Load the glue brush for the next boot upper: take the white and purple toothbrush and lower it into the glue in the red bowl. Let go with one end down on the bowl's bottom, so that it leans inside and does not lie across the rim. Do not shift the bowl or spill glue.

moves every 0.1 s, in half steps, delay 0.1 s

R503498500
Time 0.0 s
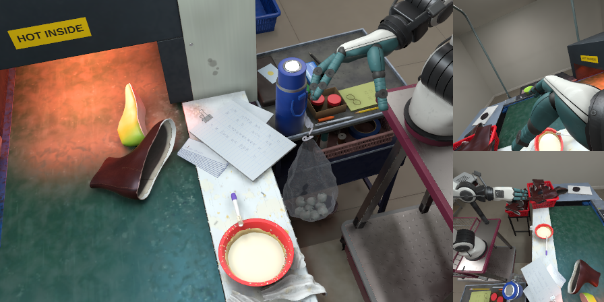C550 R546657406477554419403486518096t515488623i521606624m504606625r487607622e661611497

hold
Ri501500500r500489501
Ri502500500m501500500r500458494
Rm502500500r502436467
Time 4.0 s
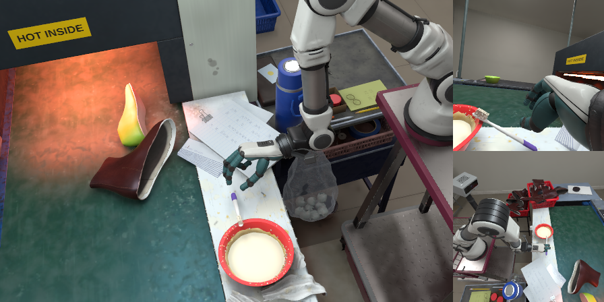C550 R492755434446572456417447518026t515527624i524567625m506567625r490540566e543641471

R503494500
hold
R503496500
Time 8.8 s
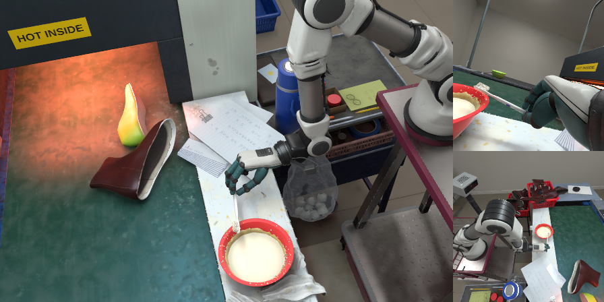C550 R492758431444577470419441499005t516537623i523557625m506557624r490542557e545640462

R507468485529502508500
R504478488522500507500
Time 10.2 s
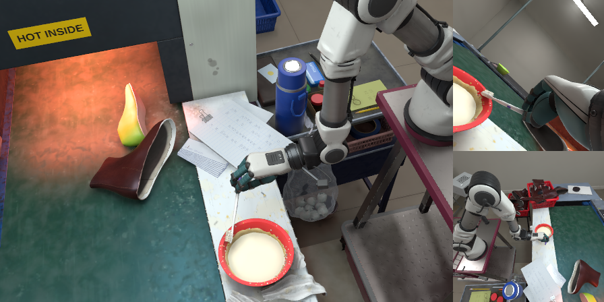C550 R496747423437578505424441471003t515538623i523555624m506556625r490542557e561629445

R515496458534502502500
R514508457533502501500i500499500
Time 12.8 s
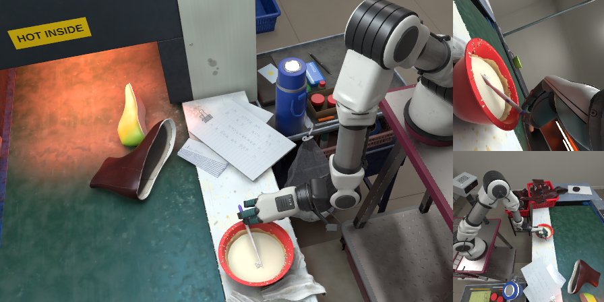C550 R499757410439572533423456454017t515530625i524560625m507564625r490540566e561638426

hold
Ri499501501
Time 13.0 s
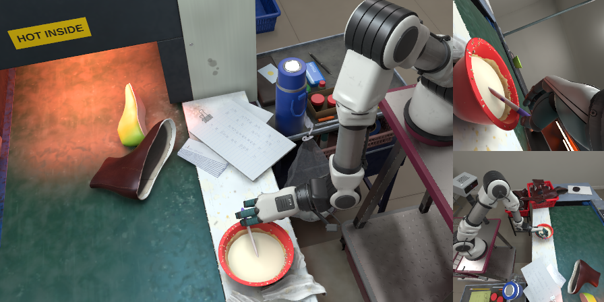C550 R499757410439572533423456454025t515527624i524567625m506567625r490540566e561638426

R504490498t500496500i500503501m500503500
R511478496
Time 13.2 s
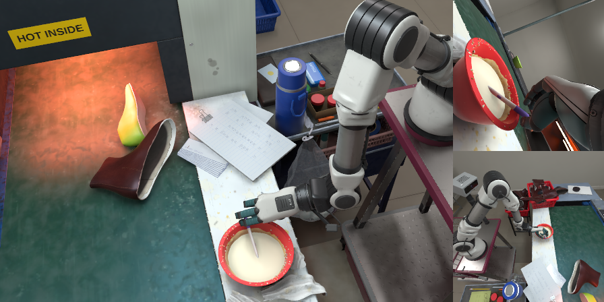C550 R499757410439571533423456454026t515527624i524568625m506567625r490540566e562638426

R518458494498500499500t500490500i500509500m500510500
R521438496496500499500
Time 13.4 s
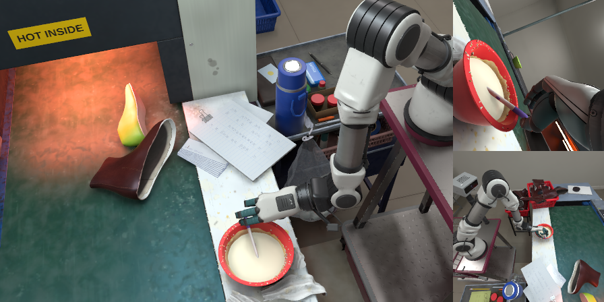C550 R501755409439572533423456454031t515524624i524570626m506569625r490540566e565635427

R519422502494500501500t500491500i500509500m500510500
R511414512493498499500t500491500i500509500m500509500
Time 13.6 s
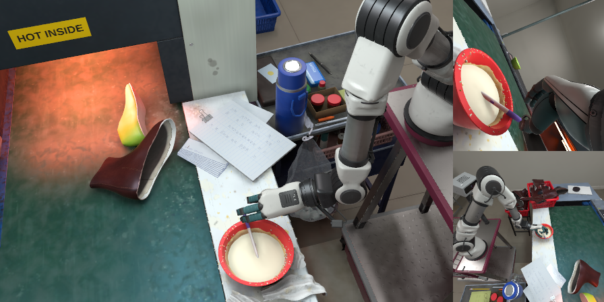C550 R503748409439572532423455455044t515518624i524576626m506576625r490540566e570628431

R503416518491498498500t500491500i500508500m500508500
R499434520491500498500t500489500i500511500m500510500
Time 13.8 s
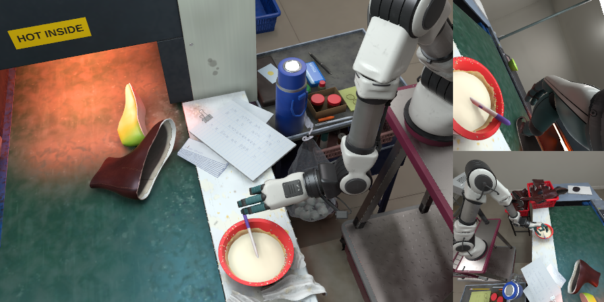C550 R503739410439573530423454455054t515513625i524582626m506582625r490540566e576622437

R497454513494500501500m500508500
R499478507
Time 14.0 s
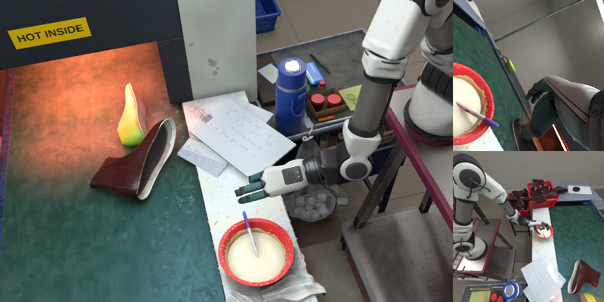C550 R503733412439574527423453457067t515506625i524588626m506587625r490540566e580618441

hold
hold
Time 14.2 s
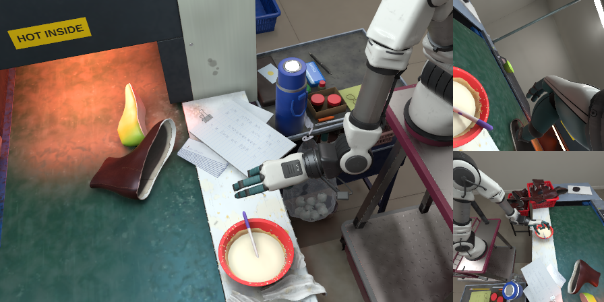C550 R503732412439574527423453457072t515504625i524591626m506591625r490540566e580618441

hold
hold
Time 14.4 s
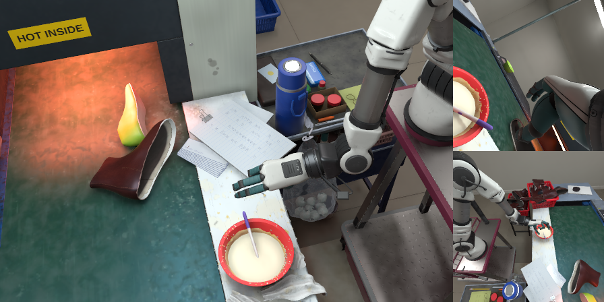C550 R503732412439574527423453457073t515503624i524591626m506591625r490540566e580618441

hold
hold
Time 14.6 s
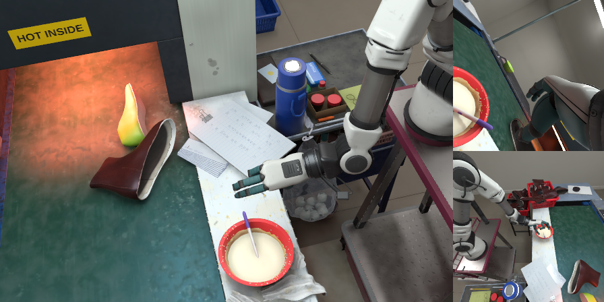C550 R503732412439574527423453457073t515503624i524591626m506591625r490540566e580618441

hold
hold
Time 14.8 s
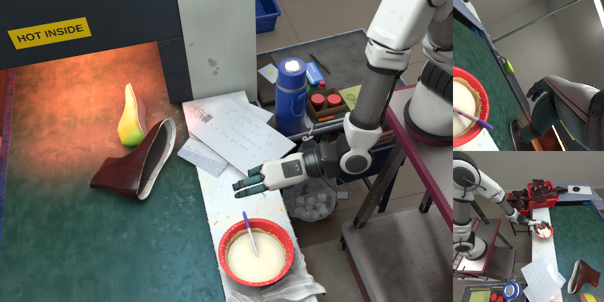C550 R503732412439574527423453457073t515503624i524591626m506591625r490540566e580618441

hold
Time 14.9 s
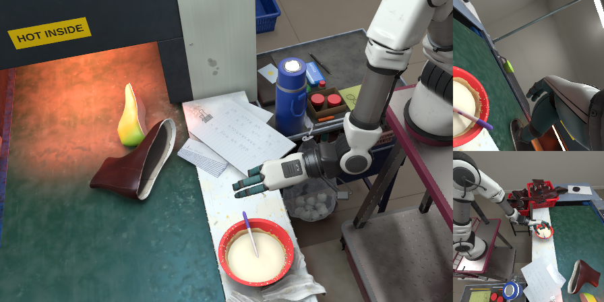C550 R503732412439574527423453457073t515503624i524591626m506591625r490540566e580618441

hold
hold
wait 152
done
